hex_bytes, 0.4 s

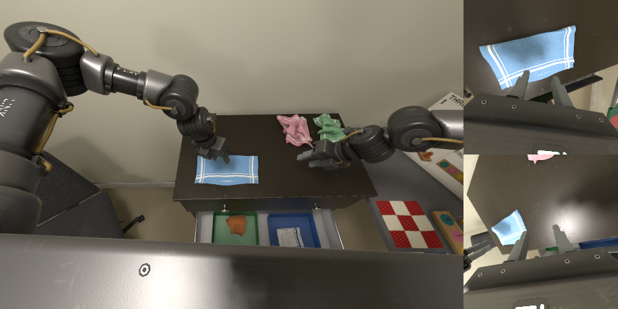R 265 540 324, -41 87 29, 86 47 -20, 48. L -41 552 339, 28 96 3, 87 -24 -42, 45. Base. Camera 1050, 0 84 54, 100 0 0

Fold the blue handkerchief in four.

8128107F07FC7FE7DC8A380B8117FB7EC7F57BE97E800800800
